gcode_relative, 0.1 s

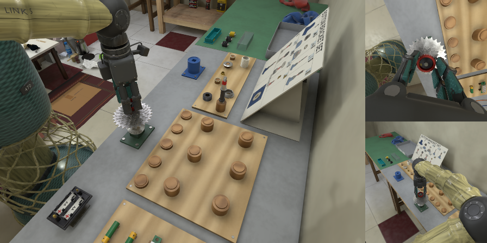R 621 -101 143, -1 0 -100, 59 -80 -1, 42. Camera 838 -535 546, -10 68 -73, 99 14 -1

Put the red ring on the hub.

G91 G1 X-0.4 Y0.2 Z-0.2 A-0.4 B-0.2 C-8.1 S28.8
